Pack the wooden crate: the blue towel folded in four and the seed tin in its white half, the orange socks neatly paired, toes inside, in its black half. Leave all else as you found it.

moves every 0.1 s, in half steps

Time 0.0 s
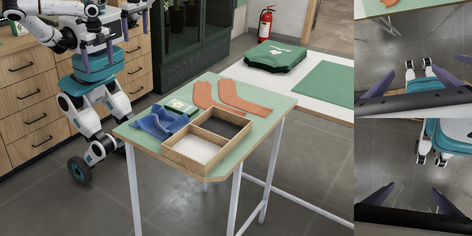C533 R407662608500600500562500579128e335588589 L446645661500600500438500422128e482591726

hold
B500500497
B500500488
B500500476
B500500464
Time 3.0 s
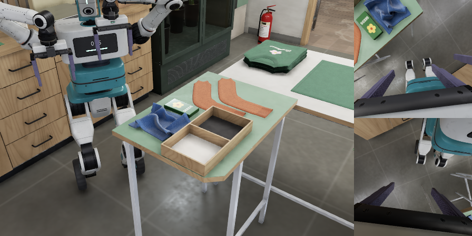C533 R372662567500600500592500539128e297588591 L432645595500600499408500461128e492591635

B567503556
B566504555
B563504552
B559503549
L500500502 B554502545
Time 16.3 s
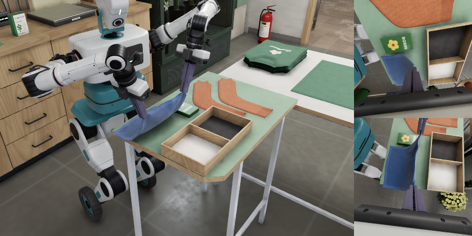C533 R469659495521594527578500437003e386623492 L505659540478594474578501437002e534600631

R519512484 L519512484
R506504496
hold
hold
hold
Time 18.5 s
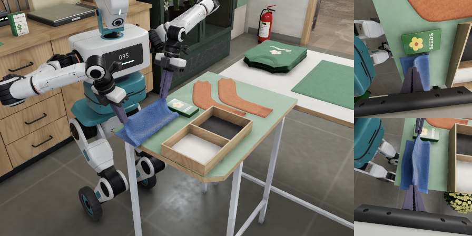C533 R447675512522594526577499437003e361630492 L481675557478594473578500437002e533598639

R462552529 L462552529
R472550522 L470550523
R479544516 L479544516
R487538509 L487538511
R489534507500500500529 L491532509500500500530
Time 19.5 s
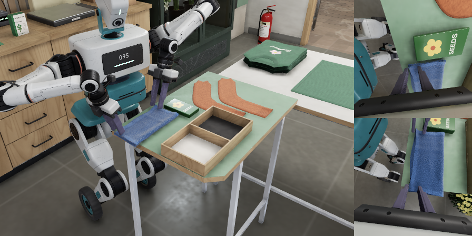C533 R440688517522594526577499437032e351637494 L474689562478594473578500437032e533598635

R498482500 L500482506e495490512
R494466499500502502500 L501464510500500500504
R500458502500516506500 L507456513502500498500
R515460507499532510506 L517460513504500498506
R525466514499544514500e538464493 L525466512506500498500
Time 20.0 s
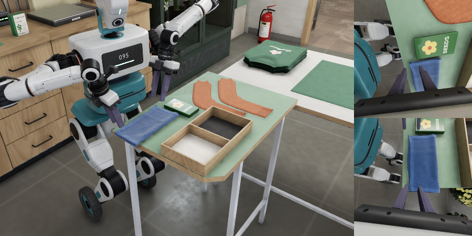C533 R441679518521595522566503425032e353633494 L476679565479595475578500437042e533597641

R532472517499552514510 L529470512506500496506
R536474517497556514500 L531472511507500493500
R536476517497558512503 L535474511507500493509
R536482517497560510500 L543478514507500493500
R536490519497560508504 L552478518509500493513
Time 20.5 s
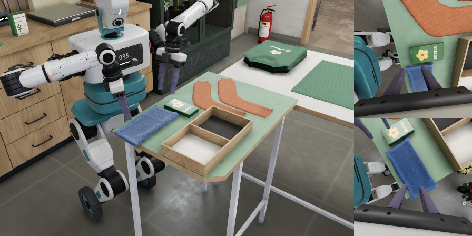C533 R450673523518598509518506402049e367623492 L487672569485597481578500437067e533598646

R536498521497558508500e553460508 L564480521511500491500e500502522
R538506523497558506503e555460511 L574482526513500489513e500502524
R538512525496558504500 L583484529513500489500e504508522
R538514525496558502504 L587486529513500489513e504508520
R536514523496558500500 L587486529515500489500
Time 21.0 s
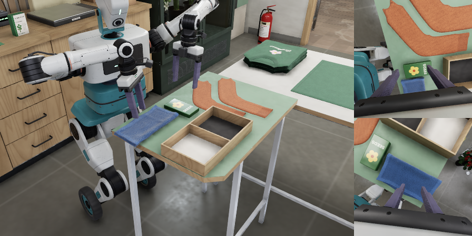C533 R461676529514599497464502407056e383613495 L508667576493600493578501437096e534600652

R534514523494556499500 L583486527513500487506
R528512518496544498500 L566490523511500489500
R521508512498530498500 L546494516507500493500
R510504505500516498500 L523496508
R502500502 L508498503502500498500
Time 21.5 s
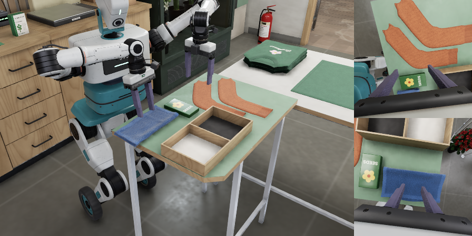C533 R466678533513599490438500422056e394608499 L521665581499600500578501437102e535602654

R498498500500500500500
hold
R500504500
R500526502
R498548504
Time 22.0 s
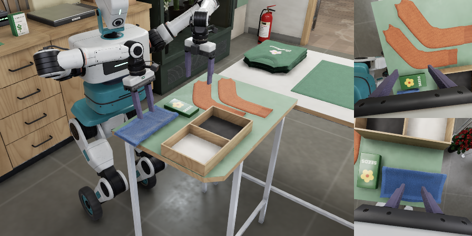C533 R466681533513599490438500422056e394609499 L521665581500600500578500437102e535601654

R498554504
R498550504500498500500
R500536502
R500524500500500500473
R502512498
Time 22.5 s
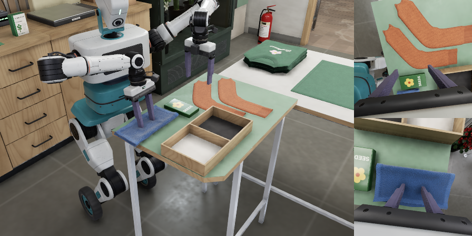C533 R466691533513599489438500421056e396613497 L521665581500600500578500437102e535601654

R504506496500500500490
R506506496500500500490
R504506496500500500490
R502506498500500500490
R500506498500500500490
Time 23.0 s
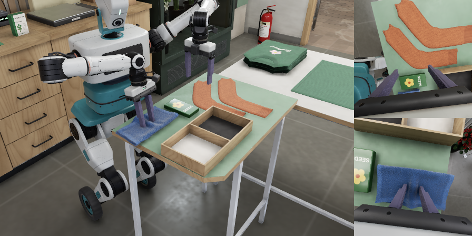C533 R467691533514598489438500421032e397613497 L521665581500600500578500437102e535601654

R500506498500500500490
R498506500500500502490
R498506500500500502490
R498506500500500500492
R498506500500500500493
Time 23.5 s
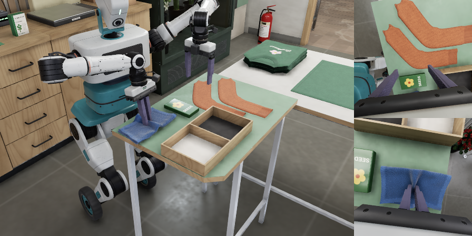C533 R467691533514598489439500421012e397613497 L521665581500600500578500437102e535601654

R498506500500500502494
R498506500502500502494
R498506500502500500494
hold
hold
hold
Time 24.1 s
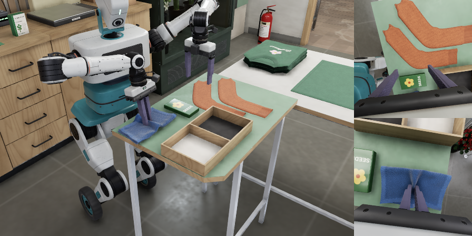C533 R467691533514598490439500421011e396614497 L521665581500600500578500437102e535601654

R498486500e499486506
R498462500
R502440500502500498500
R508424499504500496500
R518404497507500491500
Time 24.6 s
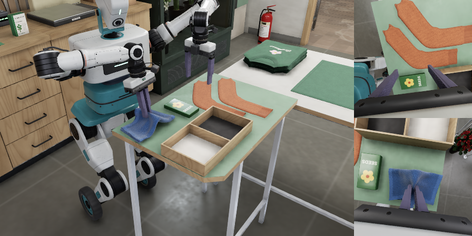C533 R468679533516598491439503421011e394609499 L521665580500600500578500437102e535601654

R530390494511500487500
R553394492513498483500
R582410493512498481500 L498502498500502500500
R606438493512498481500 L496506494498512496500
R622464492512498481500 L489510489495526492500
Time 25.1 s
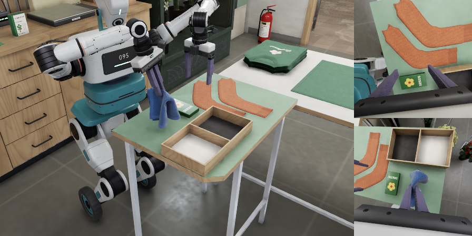C533 R485654531530595503442521422011e397606501 L521666580501600499575499434102e535601654

R628480491512498481500e570512518 L483512483495542490500e497494492
R632486489512498481495 L478516480495554486500e497494490
R629496479510500479500 L476518480495558484500e499496486
R626510467510500479500 L476518478495558484500e501498484
R617522454510500481500 L476518476497556482500e500496480
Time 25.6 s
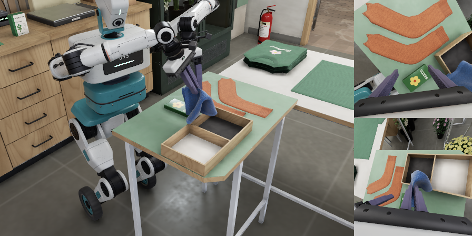C533 R519651526545588514448539424008e417612507 L515670575512599492535488407102e535600650

R604528449511500483500 L476520478499556482500e498494476
R579526457509500485500 L476518478500556480500e496492474
R552520472505500490500 L476518478500556480500e496492472
R527510484 L474518478502556478500e493490468
R510502495500500496500 L476518480504556478497e491488465
